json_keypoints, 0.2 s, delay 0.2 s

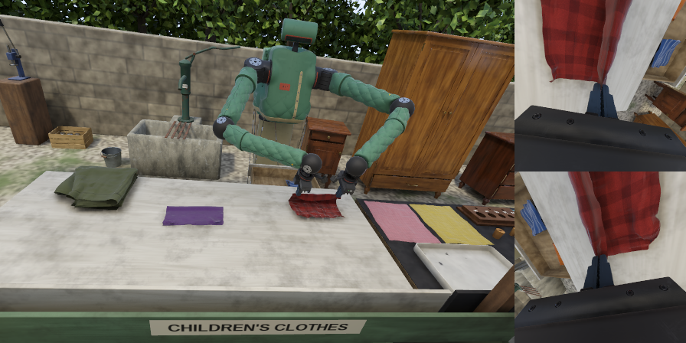R 809 -28 887, -33 0 -94, 94 0 -33, 2. L 808 177 888, -33 0 -94, -94 0 33, 2. Base. Camera 1838 -406 1565, -86 14 -48, 9 99 12
{"right": {"points": [849.6, -28.2, 1000.2, 799.3, -28.1, 890.8, 819.6, -28.1, 883.6]}, "left": {"points": [847.8, 177.2, 1001.6, 797.7, 177.0, 892.0, 818.8, 176.9, 884.6]}, "base": [0.0, 0.0, 0.000]}

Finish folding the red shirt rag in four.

{"right": {"points": [914.9, -28.8, 964.5, 842.8, -28.5, 868.1, 859.7, -28.5, 857.5]}, "left": {"points": [913.0, 177.2, 963.6, 839.9, 177.2, 867.9, 856.8, 177.2, 857.1]}}
